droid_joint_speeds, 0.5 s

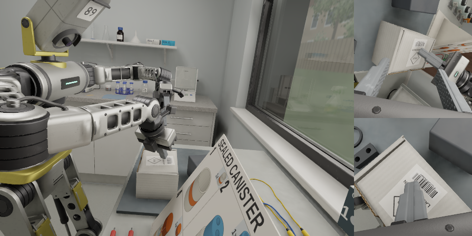R joints 86 49 -89 114 -93 55 -1, 445 -74 118, 23 51 -83, 91 -41 0, 0. L joints 94 56 -90 116 -69 47 67, 431 69 201, 17 -72 -67, 16 -65 74, 70. Torso joints 449. Base. Camera 497 -713 424, -3 96 -27, 100 5 8

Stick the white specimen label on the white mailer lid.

[-0.03, -0.10, -0.03, -0.18, 0.02, -0.05, -0.10, 1.00, 0.00, 0.00, 0.00, -0.01, 0.00, 0.00, -0.01, 0.36, 0.000, 0.000, 0.000, 0.000]
